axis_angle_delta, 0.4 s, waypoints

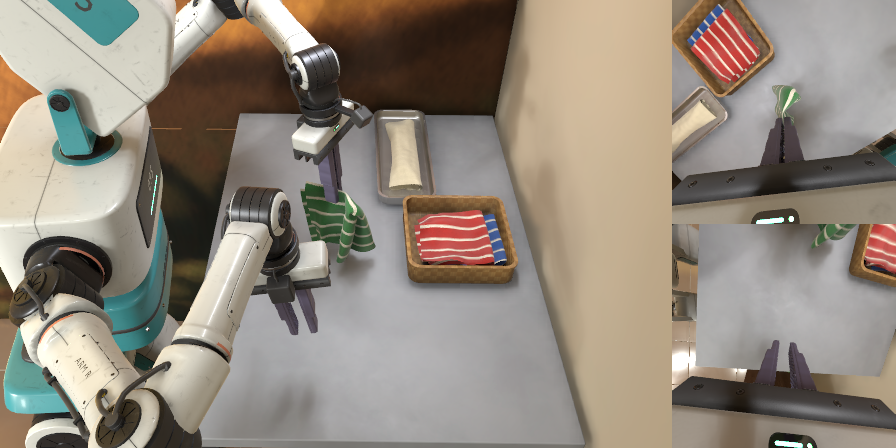R 373 -202 141, 18 8 -98, 98 -10 17, 19. L 448 71 164, 11 -1 -99, -58 -81 -5, 3. Base. Camera 357 -829 938, 8 72 -68, 99 -10 0

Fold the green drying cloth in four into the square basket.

right position: 0.0 0.0 0.0
left position: 2.1 0.5 0.7; rotation: 0.10 -0.12 -0.99 16.7; gripper: 0.0
base: 0.0 0.0 0.0
